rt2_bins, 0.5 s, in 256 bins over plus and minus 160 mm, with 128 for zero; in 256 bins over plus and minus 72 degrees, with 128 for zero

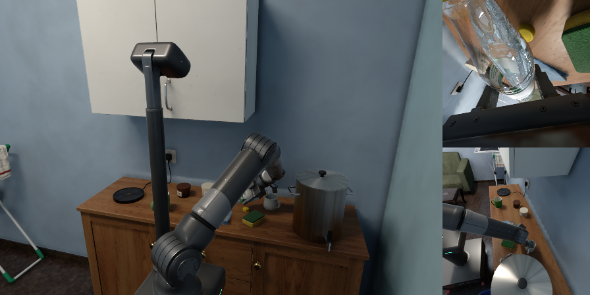R 103 643 85, -68 7 -73, 46 -73 -50, 58. Camera 383 -641 765, -28 91 -31, 96 29 0

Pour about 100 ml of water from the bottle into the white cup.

0 128 128 130 127 130 128 123
